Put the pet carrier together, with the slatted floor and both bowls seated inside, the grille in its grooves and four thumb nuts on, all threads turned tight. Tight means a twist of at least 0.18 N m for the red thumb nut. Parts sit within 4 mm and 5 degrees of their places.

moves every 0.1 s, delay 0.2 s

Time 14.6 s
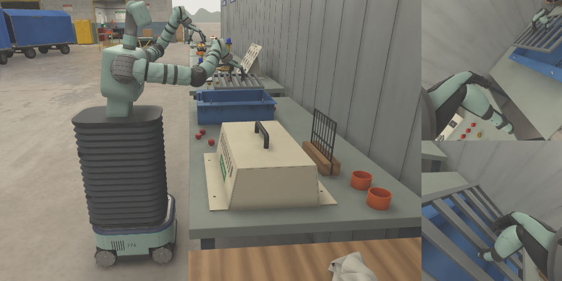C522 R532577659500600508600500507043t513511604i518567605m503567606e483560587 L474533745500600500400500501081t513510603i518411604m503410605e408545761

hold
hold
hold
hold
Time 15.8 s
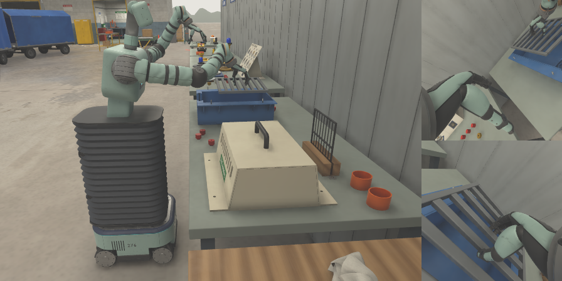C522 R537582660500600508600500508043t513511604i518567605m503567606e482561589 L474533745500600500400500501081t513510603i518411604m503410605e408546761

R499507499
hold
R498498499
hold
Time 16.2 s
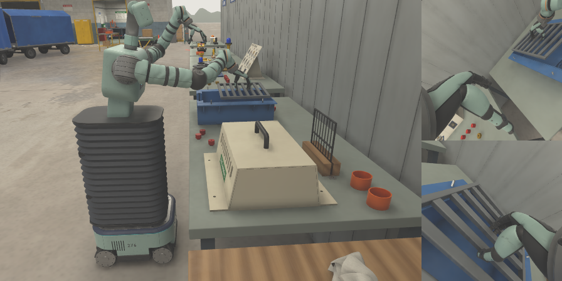C522 R540589660500600507600499508043t513511604i518567605m503567606e481563590 L474533745500600500400500501081t513510603i518411604m503410605e408546761

R499499499
R498504499i499486498m501489497
R498510500500499501500
R498511499
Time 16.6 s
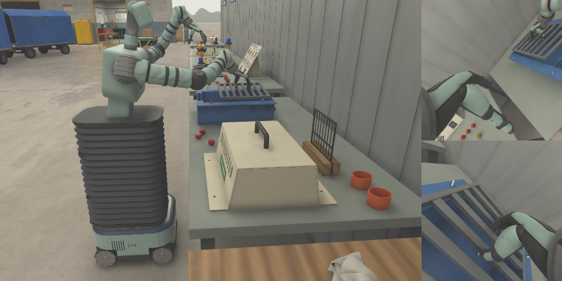C522 R540590660501600507600499508043t513511604i518567605m503567606e481563590 L474533745500600500400500501081t513510603i518411604m503410605e408546761

R498509497
R499508496
R500510496
R501512497499500499500
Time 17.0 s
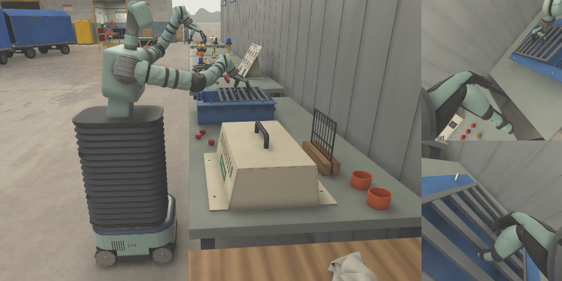C522 R539596660500600507600500509043t513511604i518567605m504567605e481566590 L474533745500600500400500501081t513510603i518411604m503410605e408546761

R501513499498500499500
R502517500496500500500
R503522500495500500500
R503524501496500499500
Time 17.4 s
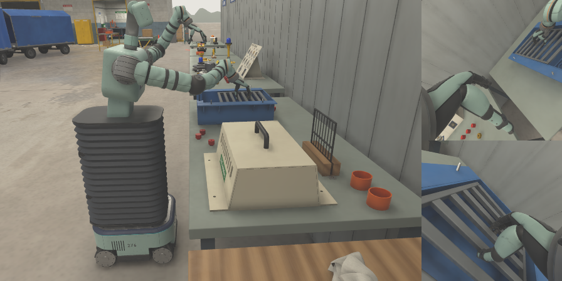C522 R541603660500600504600499509043t513511604i518567605m504567605e480569590 L474533745500600500400500501081t513510603i518411604m503410605e408546761

R503523501497500499500
R502522499
R501519499
R500515499500500500500
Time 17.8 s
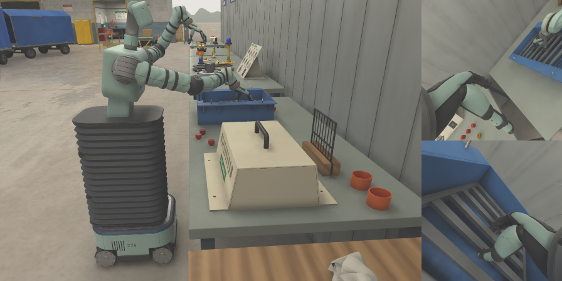C522 R543615660501600498600499509043t513511604i518567605m504567605e478570595 L474533745500600500400500501081t513510603i518411604m503410605e408546761

R499511499
R498509499
R498508498
R498504498
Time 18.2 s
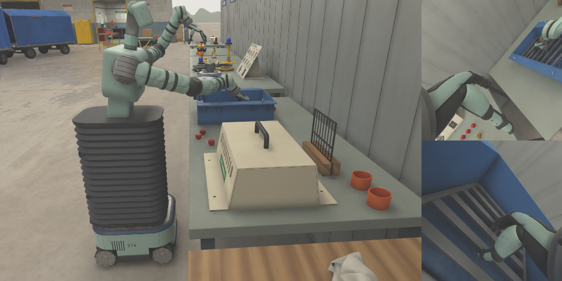C522 R543622660500600498600500509043t513511604i518567605m504567605e476573598 L474533745500600500400500501081t513510603i518411604m503410605e408546761

hold
hold
hold
R499498499
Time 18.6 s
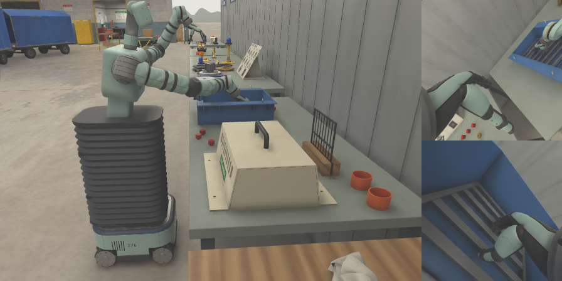C522 R543624660501600498600499509043t513511604i518566605m504567605e475573598 L474533745500600500400500501081t513510603i518411604m503410605e408546761

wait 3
Rt501514498i500492499m500494499
Rt500502500i500499500m500499500
Rt500499500i500501500m500501500
Rt500499500i500502500m500502500
Rt500499500i500502500m500502500
Rt500498500i500502500m500503500
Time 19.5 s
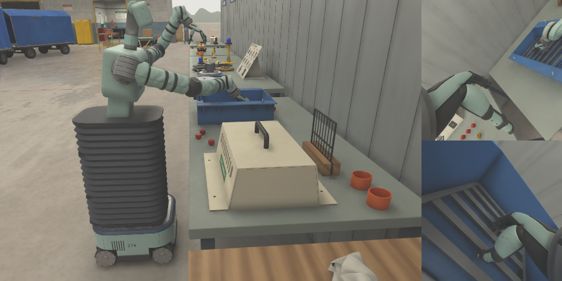C522 R543624660501600498600499509046t513509604i518568606m504568605e475573598 L474533745500600500400500501081t513510603i518411604m503410605e408546761

Rt500495500i500505500m500506500
Rt500497500i500504500m500506500
Rm500506500
hold
R499499498m499504500
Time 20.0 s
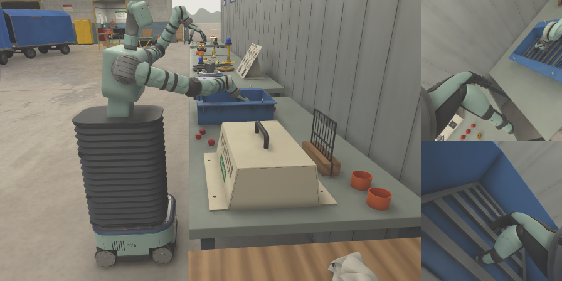C522 R543624660501600498600499509055t513505604i518573606m504573605e475573598 L474533745500600500400500501081t513510603i518411604m503410605e408546761

hold
Rm499502500
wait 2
R498489498 L510503501500495499500t500496501i500504501m500504500
R498478499 L522508504500490498500m500505500
R498470499m500498500 L532511506501487497500t500496501i500505501m500505500e517504497
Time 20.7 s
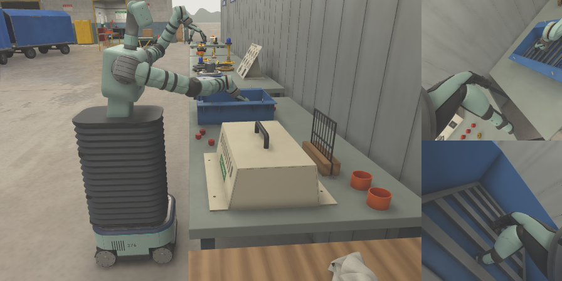C522 R543623660501600498600499509056t513505604i518573606m503575605e475573598 L475533745500600500400500500081t513510603i518411604m503411605e408546761

R498463499 L539513507501484497500t500495501m500501500e521505496
R498455498 L541515508501482496500t500490501i500506501m500502500e526506494
R497449495 L542515508501482496500t500498500i500501500m500501500e530511492
R494447487 L542515507501482496500t500502499i500499499
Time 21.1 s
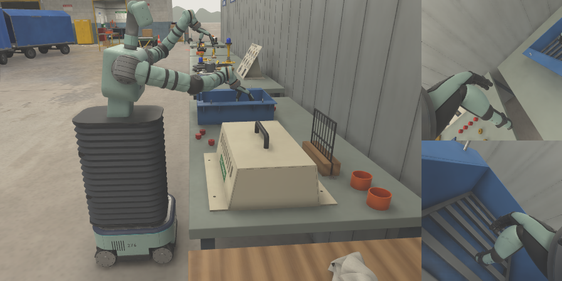C522 R543610660501600498600499509056t513505604i518573606m503574605e477570596 L490539749503600501402503478075t513504605i518417606m503415605e414546760

R492451478500499500500 L543515507502482496500
R488458468500497500500 L543515507502483496500
R485464460500497501500 L543515506502482496500i500499500e538515481
R484471455500497501500e505502460 L542515506503482496500e539514477
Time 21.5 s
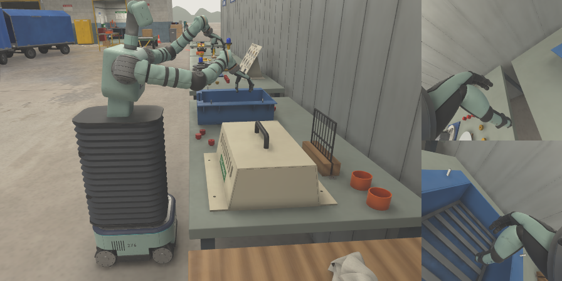C522 R541588654501600498599499510056t513505604i518573606m503574605e481564590 L510547754507600504412508453074t513504604i518418605m504416605e427549757

R483475453500497501500e503502459 L542515507503482496500
R482476452500497501500e500501460 L543515507503482497500
R482477453500497501500 L542516507504482497500
R482476453500497501500 L542515507504482497500
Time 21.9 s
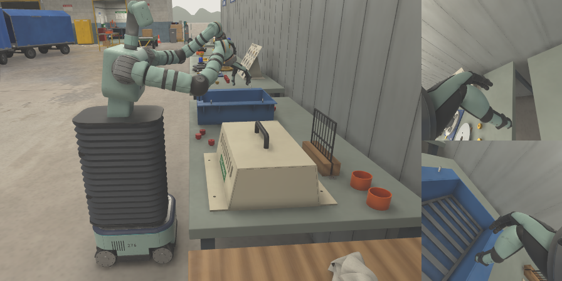C522 R535576634501600499599499515056t513505604i518573606m503574605e484566572 L529554759509599508429513431075t513504604i518417605m504416605e443554748

R482477452499496501500 L539514506504484497500
R482477452499496501500 L532511504504487497500
R482476452500497502500 L522507503503490498500
R482476452500497502500e488489462 L510502501
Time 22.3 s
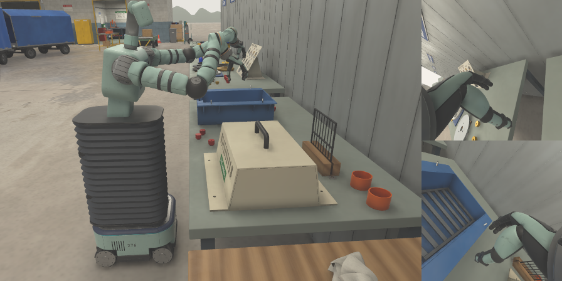C522 R528566613502600499598498521056t513505604i518573606m503574605e483564553 L547561763509598515448517416075t513504604i518417605m504416605e460551734

R482476452500497501500e485491464
R482476453500497501500e482489464
R482475454500497501500e480488466
R482476453500497501500e479489468
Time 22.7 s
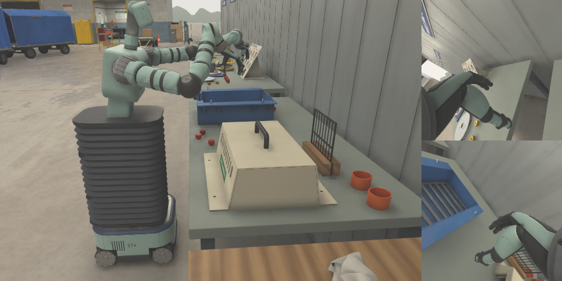C522 R522557594501600499597499525056t513505604i518573606m503574605e478559535 L552563764509598517454519413075t513504604i518417605m504416605e466546726

R483477453500496501500e477490470
R483477453500496501500e476490473
R483476453500497501500e476490476
R483477454500497501500e476490478
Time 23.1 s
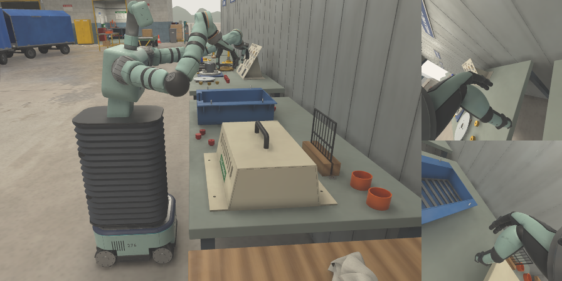C522 R515545571501600500595499531056t513505604i518573606m503574605e468554519 L552563764509598518454520413075t513504604i518417605m504416605e466546726

R484478456500497501500e474486479
R487482464500498501500e478486484
R490486474500499501500e485491490
R494492487e494497496
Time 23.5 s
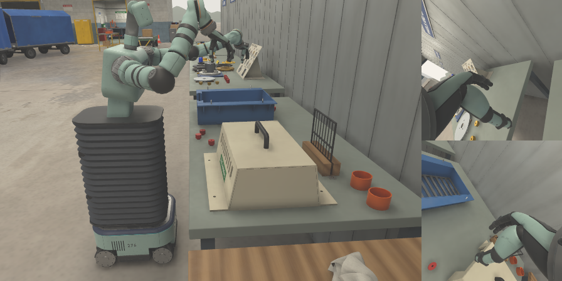C522 R509536551501600500593499536056t513505604i518573606m503574605e457548508 L552563764509598518454520413075t513504604i518417605m504416605e466546726

Re500499500
R499499501500500500500
hold
hold
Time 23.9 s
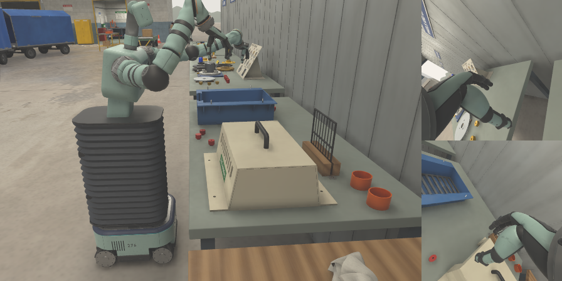C522 R507534546500600500593500536056t513505604i518573606m503574605e452546505 L552563764509598518454520413075t513504604i518417605m504416605e466546726

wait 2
L497499501
hold
L497499501
L497499500
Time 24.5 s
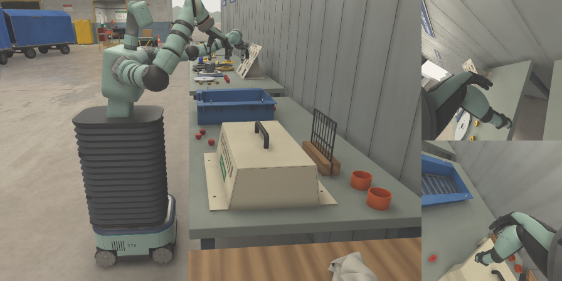C522 R507534546500600500593500536056t513505604i518573606m503574605e452546505 L552563764509598518454520413075t513504604i518417605m504416605e465546726

hold
hold
B500499500
B501496499
B502491498
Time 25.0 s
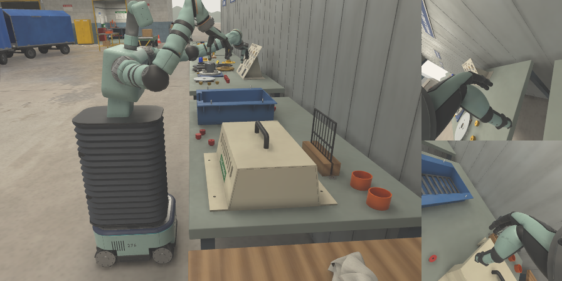C522 R507534546500600500593500536056t513505604i518573606m503574605e452546505 L551563764509598518454520413075t513504604i518417605m504416605e465547726

B503486497
B505481496
B506476495
B506471494
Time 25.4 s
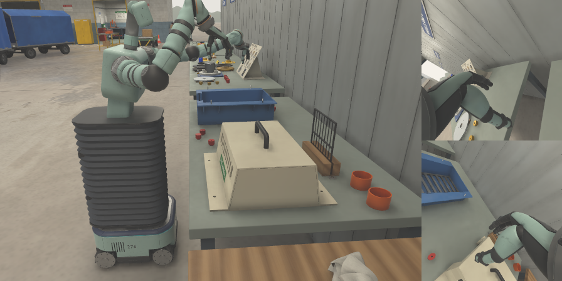C522 R507533543500600500593500536056t513505604i518573606m503574605e452546501 L553563761509598517454519414075t513504604i518417605m504416605e467547722

B507468492
B509464491
B510459491
B510455491
